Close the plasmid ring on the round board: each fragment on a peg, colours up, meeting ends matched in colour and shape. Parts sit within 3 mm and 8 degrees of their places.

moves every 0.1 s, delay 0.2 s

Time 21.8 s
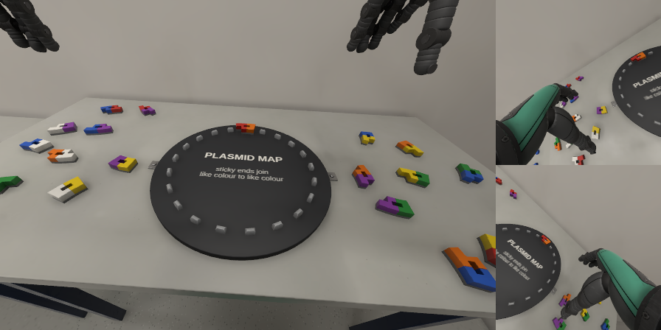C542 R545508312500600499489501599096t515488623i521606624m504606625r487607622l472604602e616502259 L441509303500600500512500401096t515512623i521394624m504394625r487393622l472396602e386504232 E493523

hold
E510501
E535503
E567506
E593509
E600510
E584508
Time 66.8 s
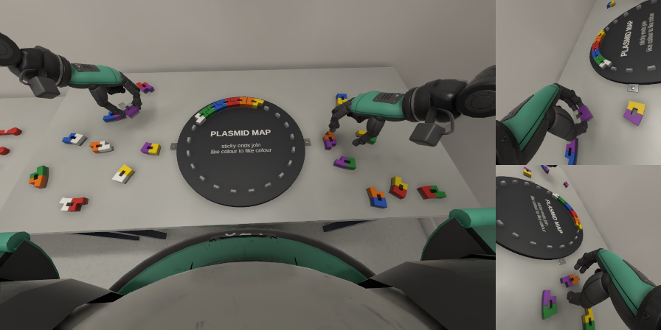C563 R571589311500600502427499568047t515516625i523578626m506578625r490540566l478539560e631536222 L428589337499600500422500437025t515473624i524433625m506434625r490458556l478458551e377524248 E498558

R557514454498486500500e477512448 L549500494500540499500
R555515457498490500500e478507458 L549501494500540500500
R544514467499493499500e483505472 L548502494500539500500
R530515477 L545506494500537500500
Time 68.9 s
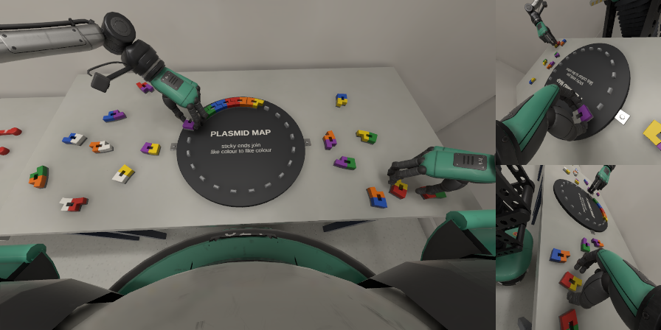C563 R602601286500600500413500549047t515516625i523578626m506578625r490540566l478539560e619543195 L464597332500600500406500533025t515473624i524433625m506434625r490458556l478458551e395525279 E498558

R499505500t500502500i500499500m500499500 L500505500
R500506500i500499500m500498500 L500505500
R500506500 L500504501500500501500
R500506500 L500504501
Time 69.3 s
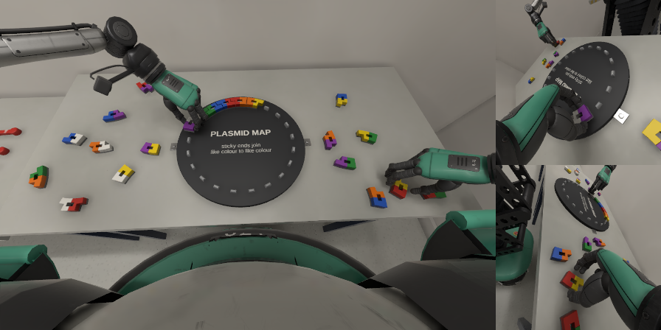C563 R601604286500600500413500549043t515519625i523576626m506577625r490540566l478539560e619543196 L464599332500600500406500533025t515473624i524433625m506434625r490458556l478458551e395526280 E498558

R500505500 L501505500
R501503499 L501505500
R500501499 L500505500
L499505500
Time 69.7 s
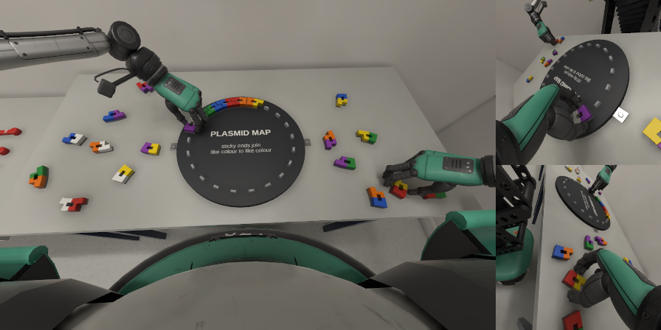C563 R601606286500600500413500549042t515518625i523576626m506575625r490540566l478539560e619543196 L464601332500600500406500533025t515473624i524433625m506434625r490458556l478458551e396527280 E498558

L499505500
R500500500 L500503500
hold
hold
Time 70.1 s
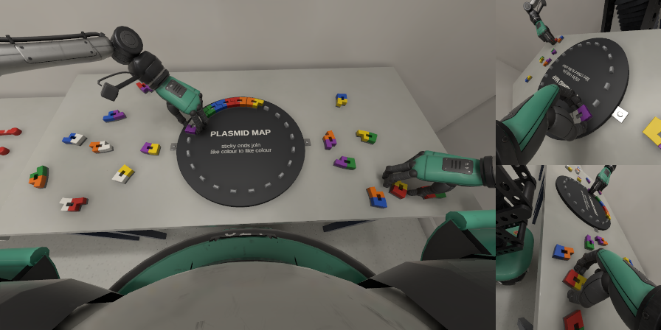C563 R601606286500600500413500549042t515518625i523576626m506575625r490540566l478539560e619543196 L464603332500600500406500533025t515473624i524433625m506434625r490458556l478458551e396528280 E498558

Rt500501500i500498500m500499500 L500500500t501480494m500510496
Rt500507500i500492500m500493500 L500499500t501491498i499505499m500504499
Rt500512500i500487500m500488500 Lt500501500i500499500m499500500
Rt500512500i500487500m500488500 Lt500501500m500499500
Rt500503499i500497499m500499499 Lt500501500i500498500m500498500
Rt501511497i499496498m500497498r500500498l501501498 Lt500502500i500498500m500498500
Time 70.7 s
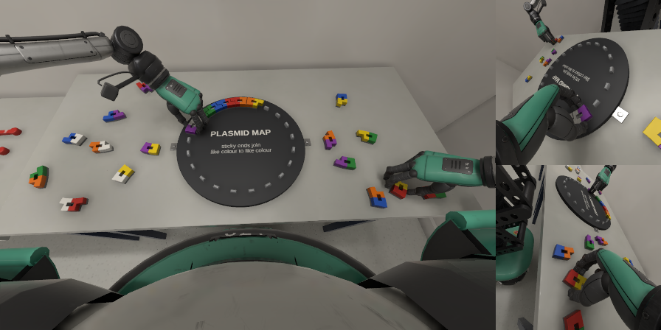C563 R601606286500600500413500549028t515525625i524567626m506568626r490540566l478539560e619543196 L464602332500600500406500533028t515475624i524432625m506433625r490458556l478458551e396528280 E498558

Rt502521493i499493497m500494496r500500497 Lt500503500i500496500m500496500
Rt503524492i499490497m500490496l501500497 Lt500505500i500495500m500494500r500500503l500501504
Rt502521493i499489497r500500497l501500497 Lr500501504l500501503
Rt502522493i498487496m499488496r500500497 Lr500502507l501502506
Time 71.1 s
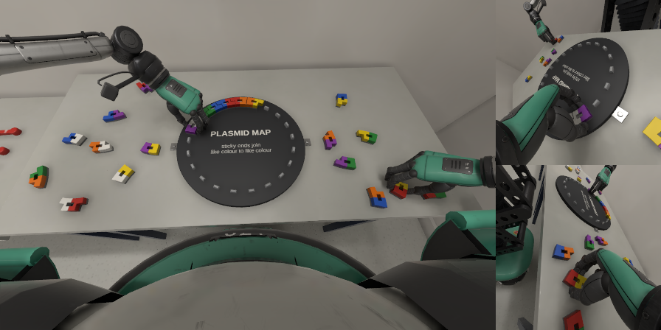C563 R601606286500600500413500549025t515527624i524567625m506568625r490540564l479540558e619543196 L464602332500600500406500533033t515477624i524429625m506429625r490458556l478458551e396528280 E498558

Rl500500498 Lr500501504l500501503
Rr500500497l500500498 Lr500500504l500500503
Lr500500502l500500502
Ri499488497m500489496r500501497l500501498 Lr500500502
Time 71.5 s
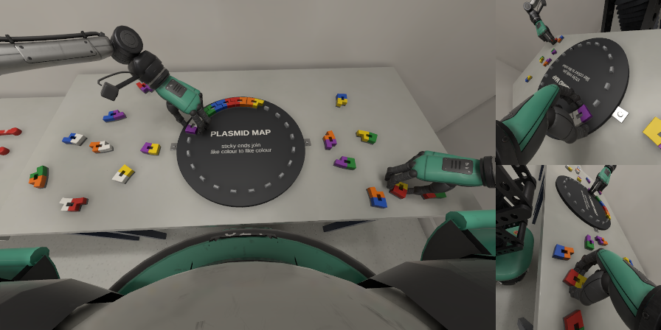C563 R601606286500600500413500549025t515527624i523567625m506567625r490540561l479540555e619543196 L464602332500600500406500533040t515481624i524426625m506425625r490459562l478460556e396528280 E498558

Lr500500502
Lr500500502l501500501
R500498500r500501498l500501498 L500498500t500503500i500497500m500497500
R500488500e498503498 L500488500i500496500r500501501l501500501
R498477501 L499477500500499500500t500503500
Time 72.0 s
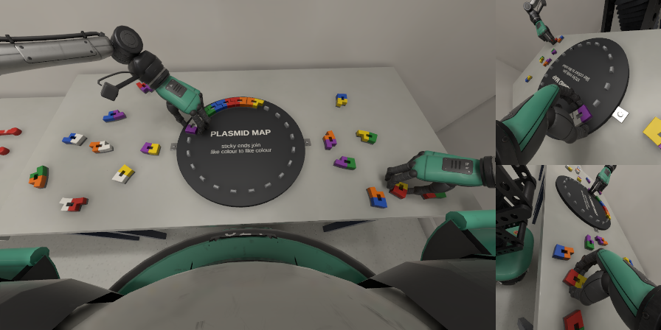C563 R601606286500600500413500549025t515527624i523567625m507567625r490541558l479540553e619543196 L464602332500600500406500533040t515481624i524426625m506425625r490459565l478460559e396528280 E498558

R490472508500495500500r500501499l500501499 L496473497500493499500
R478473517500488500500 L491474494500484499500e483488480
R461474531500479500500 L484482490500473500500e476488468
R448477542500472500500 L479490488500463500500e471493456
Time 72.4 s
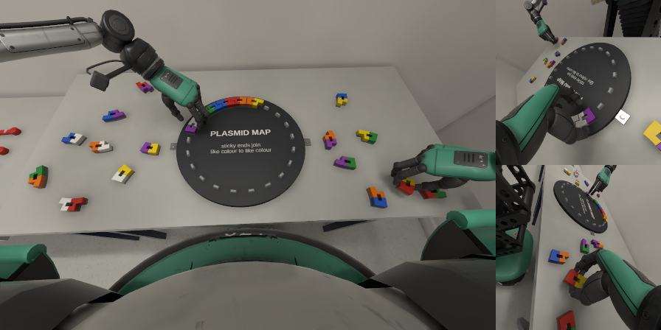C563 R599597288500600500411500545025t515527624i523566625m507567625r490542556l478542551e622542200 L463593332500600500404500527047t515484624i524422625m506422625r490460566l479460559e391524276 E498558

R441485547500469500500 L476496486500458500500e472497450
R439494548500468500500 L476499485499457499500
R440498547500468500500 L477498485500458499500
R441500546500469500500e480463603 L477501485500458500500
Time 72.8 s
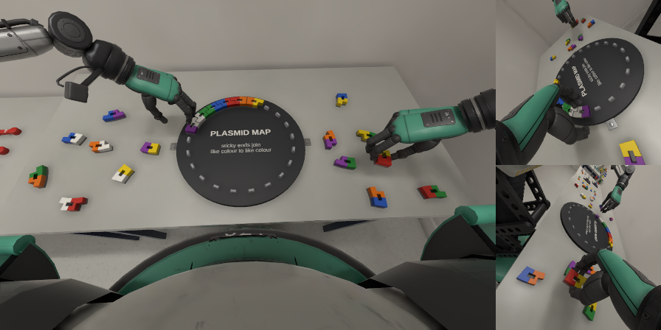C563 R578590305500600500400500507025t515527624i523566625m507567625r490542556l478542551e632532235 L454590327499600500403499475047t515484624i524422625m506422625r490460566l479460559e380522256 E498558

R441500547501469501500e463474598 L477504486500458500500
R439500549501468501500 L476509486499457500500
R438500550501468501500 L476511487499458500500
R438501548501468500500 L478513488500461500500
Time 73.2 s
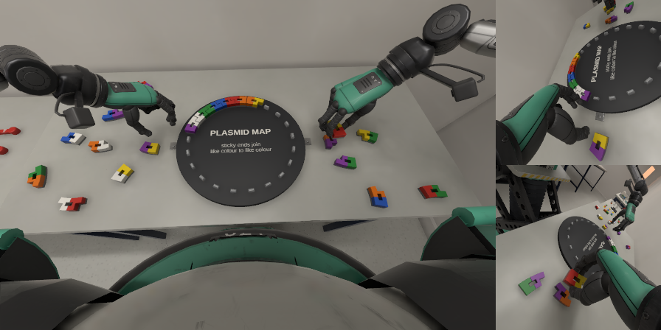C564 R554588324501600499407500463025t515527624i523566625m507567625r490542556l478542551e619519276 L445590320500600500434500425047t515484624i524422625m506422625r490460566l479460559e375527236 E498558

R442504545501469501500e419507560 L483513491500470500500
R447508542501471501500e414512547 L489512493500480501500
R459512533501478500500 L495510496500490501500
R472515522501485500500 L499510497
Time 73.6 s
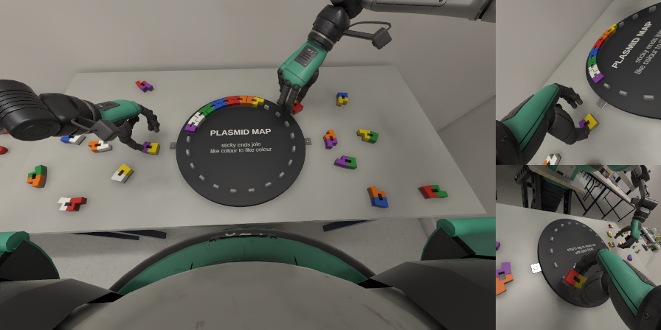C564 R530590343500600499433499426025t515527624i523566625m507567625r490542556l478542551e586522302 L437596316501600500477500403047t515484624i524422625m506422625r490460566l479460559e375530229 E498558

R487512512 L500505500
R496510504501497500500
R501507501
R501505500501500500500
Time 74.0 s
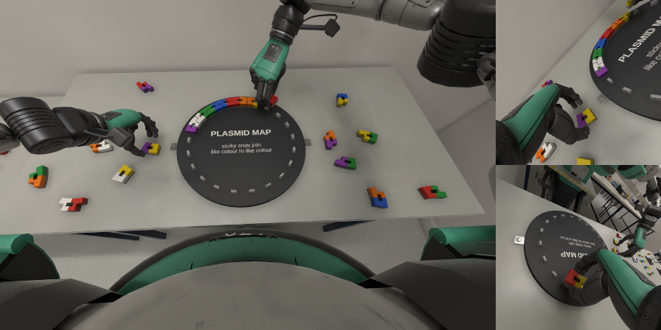C564 R519595351500600499447499415025t515527624i523566625m507567625r490542556l478542551e570527307 L436599315500600500483500402047t515484624i524422625m506422625r490460566l479460559e376530230 E498558

R501503500
hold
hold
hold
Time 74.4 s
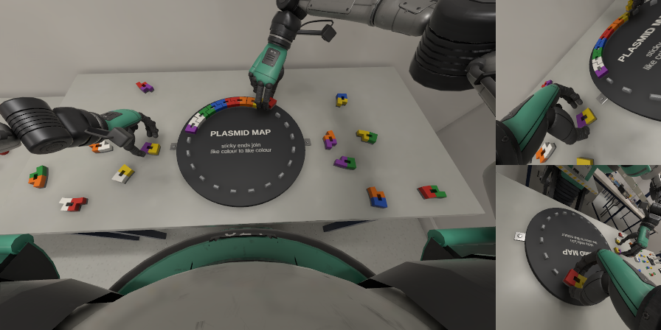C563 R519597351500600500448500415025t515527624i523566625m507567625r490542556l478542551e571528307 L436599315500600500482500402047t515484624i524422625m506422625r490460566l479460559e375530230 E498558

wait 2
R500500501500501500500 L499502500500499500500
R501501502 L498504500500498500500
R501502501 L498505500
R500504500 L499505500t500499500
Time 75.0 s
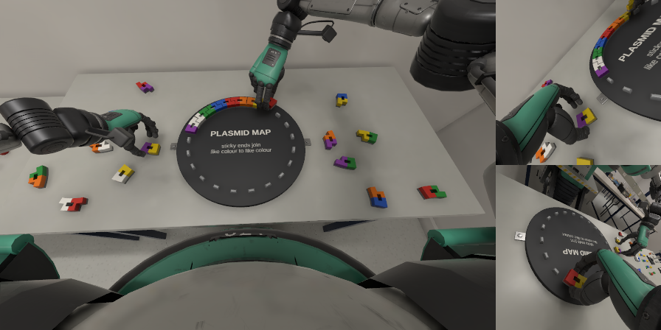C563 R519598352500600500447500415025t515527624i523566625m507567625r490542556l478542551e570528307 L436600316500600500484500401047t515484624i524422625m506422625r490460566l479460559e375530230 E498558

R500505500 L500506500t501494500i500503500m500503500r500500499
R500505500 L500506500t500498500m500502500r501500500
R500505500 L500505500t500495500m500503500r500500499
R500505500 L500505500t500501500m500501500r500500501
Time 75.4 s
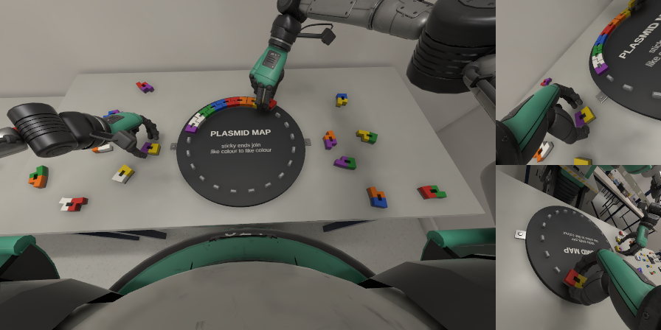C563 R520599352500600500447500415025t515527624i523566625m507567625r490542556l478542551e570529307 L436602316500600500484500401042t515480624i524424625m506424625r490460566l479460559e375530231 E498558

R500505500 L500505500
R500505501 L500505500m500499500
R499505501
R500505500
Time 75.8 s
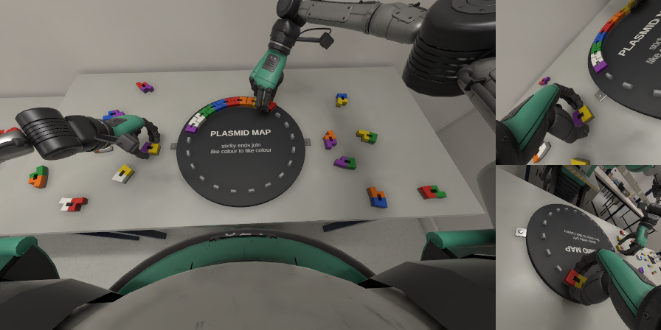C563 R519602352500600500447500415025t515527624i523567625m507567625r490542556l478542551e569531307 L435604316500600500484500401041t515481624i524425625m506425625r490460567l479460559e375530232 E498558

R501506500 Lr500500499
R501505500
hold
hold
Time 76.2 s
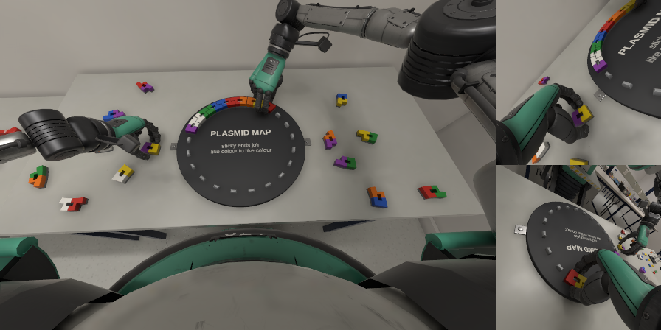C563 R519603352500600500447500415025t515527624i523567625m507567625r490542556l478542551e569532307 L435605316500600500484500401042t515481624i524425625m506424625r490460566l479460559e375530232 E498558

hold
R501501500t502516496i499491498m499492498 Lt500497500i500504500m500504500
R501499500t501505499i500497499m500498499 Lt500491500i500509500m500509500
Rt500499500i500501500m500501500 Lt500488500i500512500m500512500
Rt500499500i500501500m500501500 Lt500489500i500511500m500512500
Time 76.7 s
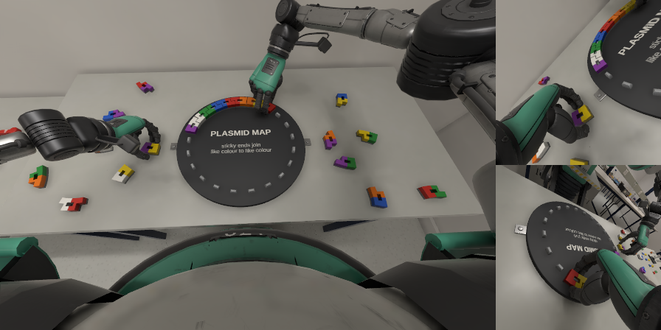C563 R519603352500600500447500415026t515527624i523567626m506567625r490542556l478542551e569532307 L435605316500600500484500401036t515479624i524428626m506428626r490460566l479460559e375530232 E498558

Rt500498500i500502500m500502500 Lt500501500i500501500m500501500
Rt500498500i500502500m500502500 Lt501492498i499503499m500503498r500500499l500500499
Rt500494500i500507500m500506500r500499502l500499501 Lt502482494i498507497m500506496r500500497l500500497
Ri500506500r500499504l500499503 Lt503475492i498511496m499510495
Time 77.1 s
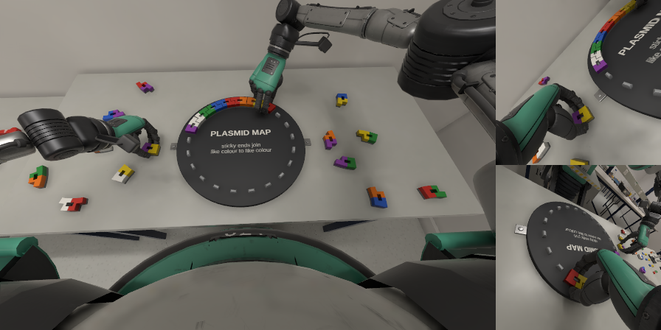C563 R520603352500600500447500415030t515524624i524570626m506570625r490542556l478542551e569532307 L435605316500600500484500401028t515476625i524434626m506433626r490460566l479460559e375530232 E498558

Ri500504500m500503500l501497504 Lt502478493r500500497
Rr500499506l501498505 Lt502477493i499513496m499512496r500500497l501499498
Ri500499500r500499505l500499502 Ll501499498
Rr500499505l500500502 Lm500511496r500500497l501499498
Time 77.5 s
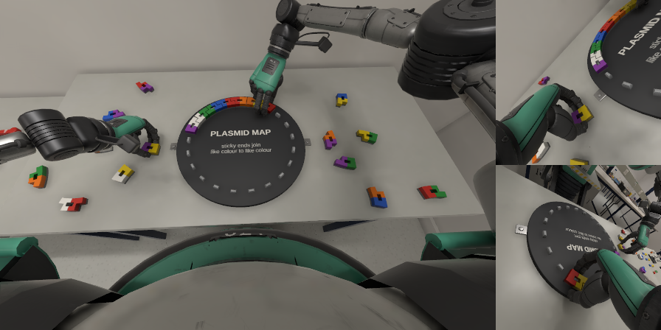C563 R520603352500600500447500415041t515519624i524575626m506575625r490541561l478539555e569532307 L435605316500600500484500401025t515474624i523434625m506434625r490460562l479460556e375530232 E498558

Rr500500502l500500502 Lr500500497l500500498
Rr500500502
Li498512497r500499497l500500498
Rl501500502
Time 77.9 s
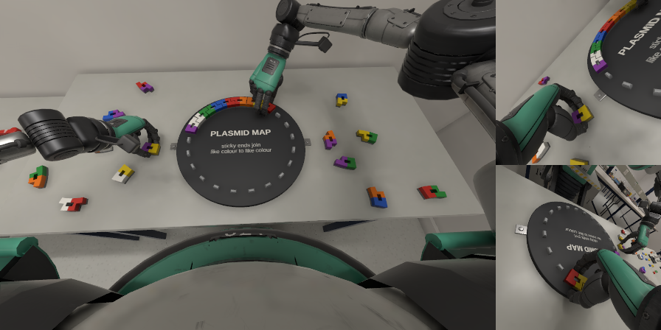C563 R520603352500600500447500415040t515519624i523574626m506575625r490540565l478539557e569532307 L435605316500600500484500401025t515474624i524434625m506434625r490460559l479460553e375530232 E498558

R500498500t500498500i500503500m500502500 L500498500
R500488500t500497500i500504500m500503500 L500488499r500499499l500499499
R501477499500501500500m500503500e507485500 L500477500500501500500
R510472494500507500500e525479496 L503472504500507500500
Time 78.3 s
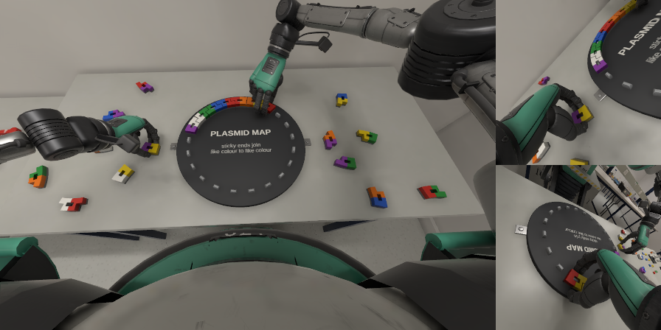C564 R520602352500600500447500415043t515518624i524576626m506576625r490540566l479539559e569531307 L436603316500600500484500401025t515474624i523434626m506434625r490459557l479459552e375530231 E498558

R521474486500515500500e547478489 L509474507500516500500r499499499
R537480477500525500500e571479475 L518477505500527500500
R549486468499533500500e583482460 L526480502500536500500
R557491463499539501500e586487444 L529487502500541500500
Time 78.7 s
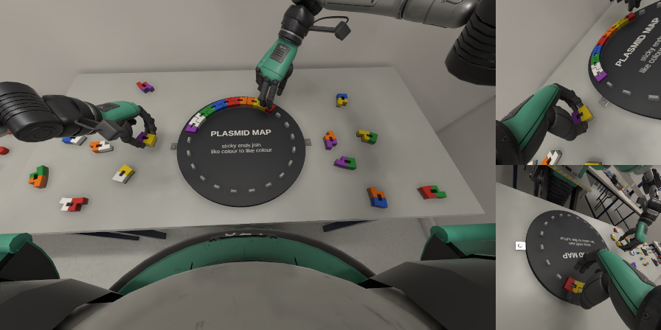C563 R527592347501600501432501427047t514516624i524578626m506578625r490540566l479539559e587522302 L439593317500600500464500407025t515474624i523434626m506434625r490458556l478458551e376529231 E498558

R559497461499541501500e578495433 L528495504500543500500
R558499460499541501500e568502422 L528499506500544499500
R557500460499541501500 L528500507500544499500e510494544
R557500460499541501500 L527502506500542500500e514497547
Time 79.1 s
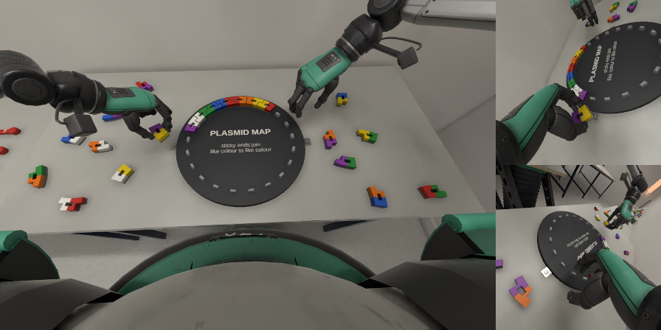C564 R551589332500600500403501475047t514516624i524578626m506578625r490540566l479539559e619519276 L451589319499600500417499444025t515474624i523434626m506434625r490458556l478458551e377525244 E498558

R557502460499540501500 L526506504500540500500e517500546
R557500461499540500500 L520507505501531499500
R558500461499541500500 L512512502500520499500
R558501460499541500500 L505512501500509500500
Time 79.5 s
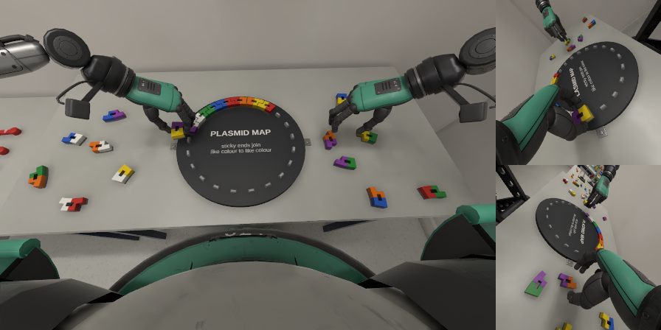C563 R573590316499600501405499532047t514516624i524578626m506578625r490540566l479539559e632532235 L461591321500600500400500495025t515474624i523434626m506434625r490458556l478458551e383525262 E498558

R559502459499541499500e470523413 L501509500500503500500
R559507460498541499500e463516423 L499506500
R559512460498540500500e460505435 L499505500
R557514462499539500500e464483446 Le500498500
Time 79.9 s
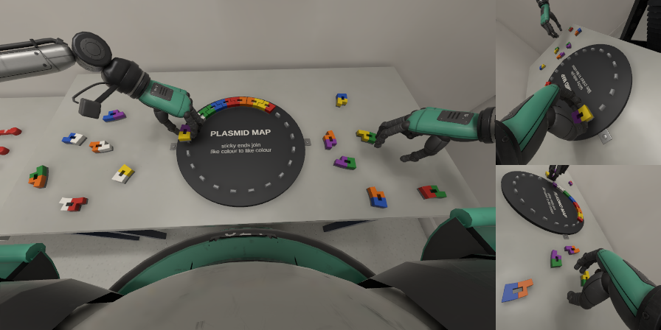C564 R597590300499600501439499580047t514516624i524578626m506578625r490540566l479539559e621542199 L463595322500600500400500503025t515474624i523434626m506434625r490458556l478458551e385526266 E498558

R554515464499537499500e472462458
R542514472499528499500e483460475 L500500500
R528512482499518499500e493469490
R514511492499509499500e500480499
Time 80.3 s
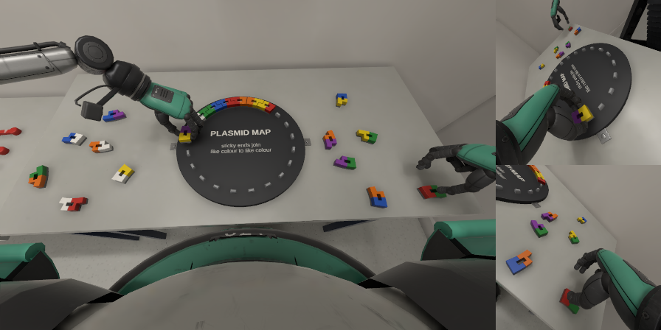C563 R617596286499600501485499599047t514516624i524578626m506578625r490540566l479539559e609532181 L462596322500600500400500503025t515474624i523434626m506434625r490458556l478458551e385526266 E498558

R506509497e503488503
Re503493503
R500502500
hold
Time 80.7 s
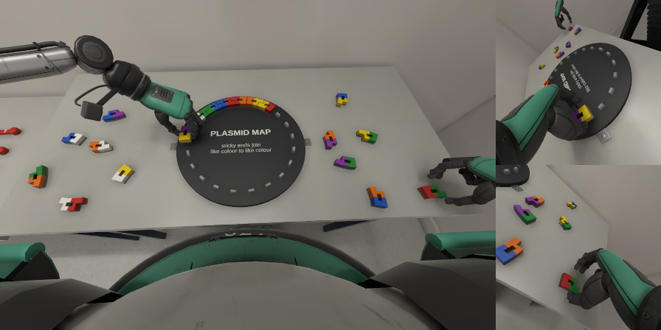C564 R621600284500600500493500600047t514516624i524578626m506578625r490540566l479539559e609526181 L462596322500600500400500503025t515474624i523434626m506434625r490458556l478458551e385526265 E498558

Lt501477493m499511496r500499500
hold
R500501500500499500500 L500501500
R500504499500498500500e503494503 L500502499
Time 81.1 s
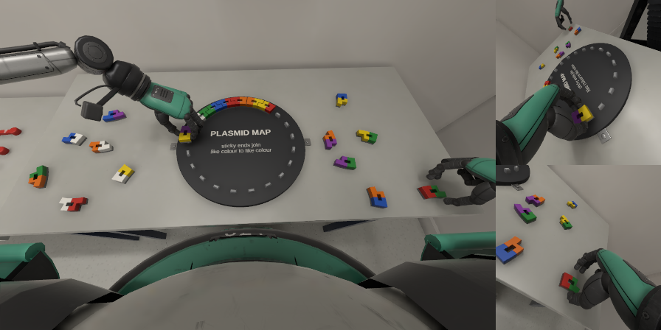C563 R621600284500600500493500600047t514516624i524578626m506578625r490540566l479539559e610526182 L462596322500600500400500503025t515474624i523434626m506434625r490458556l478458551e385526266 E498558

R500505499e504490505 L500504499
R500506500t501502500i500497500m500498500e505490506 L500505500
R500505500t501505500e504492505 L500506500
R500505500t500502500i500498500e504492505 L500505500
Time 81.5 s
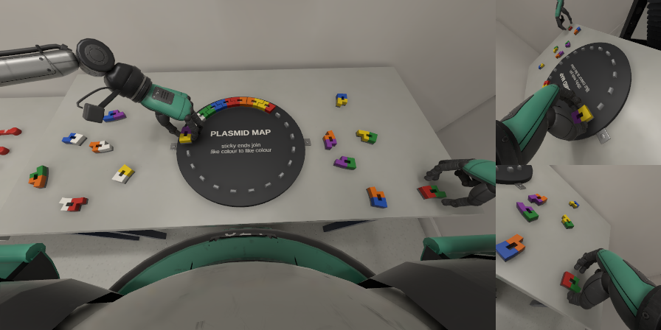C564 R621602284500600500491500600046t515516624i523578626m506577625r490540566l479539559e611523183 L462598321500600500400500503025t515474624i523434626m506434625r490457556l478458551e385526266 E498558

R500505500e504492505 L500506500
R500506500t500499500e504493505 L500506500
R500505500e503495504 L500505501
R500505500 L500505500
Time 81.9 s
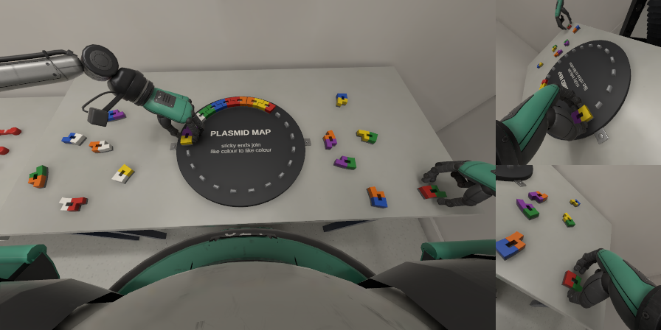C564 R621604284500600500491500600042t515519624i523576626m506576625r490540566l479539559e613520185 L462600322500600500400500503025t515474624i523434626m506434625r490457556l478458551e385527266 E498558

L500505500
R500501500 L500505500
hold
L500503500
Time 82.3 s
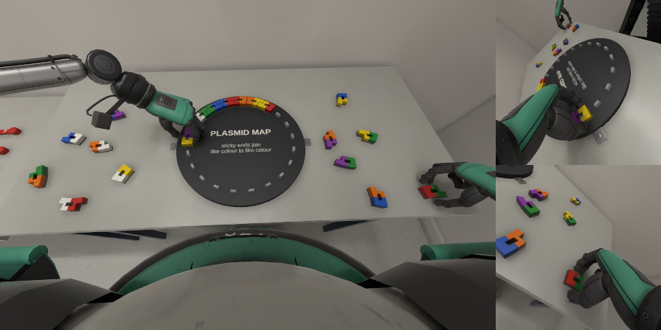C564 R621605284500600500491500600042t515519624i523576626m506576625r490540566l479539559e613519186 L462602322500600500400500503025t515474624i523434626m506434625r490457556l478458551e385527267 E498558

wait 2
Rt500505500i500494500m500495500 L500501500t501487497i500507498m500506498
Rt500510500i500488500m500489500 L500499500t500499500i500501500m500501500
R500500500t500512500i500487500m500488500 Lt500501500i500499500m500499500
Rt500511500i500493500m500489500 Lt500501500i499498500m500498500
